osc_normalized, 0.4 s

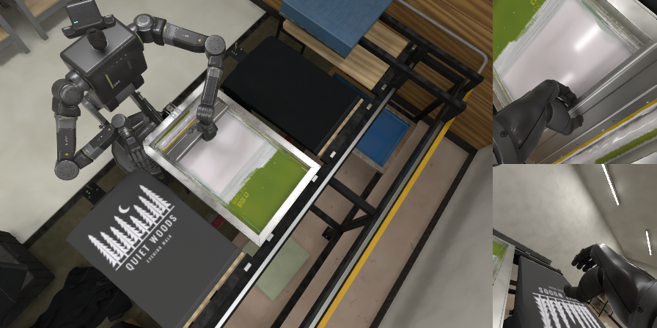R 410 -220 177, 76 -30 -57, 54 -20 82, 44, tips 15 17 124, 21 76 125, 4 77 125, -12 77 122, -27 79 109. L 453 85 68, -56 3 -83, -82 6 56, 23, tips 15 -29 123, 20 -68 125, 4 -67 126, -13 -68 123, -27 -66 109. Base. Camera 948 -387 1568, -14 31 -94, 78 62 9

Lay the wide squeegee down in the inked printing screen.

[0.000, -0.001, 0.000, 0.000, 0.000, 0.000, 0.07, 0.000, 0.000, 0.000, 0.000, 0.000, 0.000, 0.000, 0.000, 0.000, 0.000, 0.000, 0.000, 0.000, 0.000, 0.000, 0.005, 0.000, -0.008, 0.008, 0.021, -0.005, 0.84, 0.000, 0.000, 0.000, 0.002, 0.006, -0.003, 0.000, 0.012, -0.006, 0.002, 0.007, 0.001, -0.003, -0.007, 0.002, 0.000, 0.000, 0.000]
